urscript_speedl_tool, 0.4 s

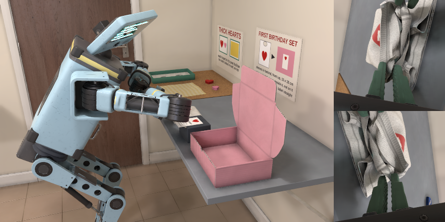R 28 623 1500, 77 54 34, 53 -84 13, 8. L 2 623 1608, 84 54 -7, -55 83 -13, 13. Base. Camera 672, -1 37 93, 100 4 0

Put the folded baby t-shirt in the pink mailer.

speedl(in_tool([0.003, -0.004, -0.018, 0.14, 0.01, 0.03]), a=5) # right
rq_move(194) # right
speedl(in_tool([0.005, 0.004, -0.018, -0.11, 0.00, -0.03]), a=5) # left
rq_move(200) # left
set_base([0.000, 0.000, 0.000])
